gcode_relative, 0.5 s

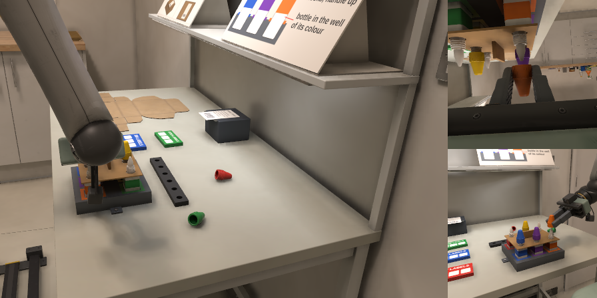R 335 94 126, 0 88 -47, -100 -1 0, 25. Base. Camera 292 -695 465, 37 84 -39, 92 -38 5

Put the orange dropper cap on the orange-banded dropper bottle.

G91 G1 X-0.1 Y0.0 Z-11.8 A-0.5 B-0.2 C0.0 S15.5
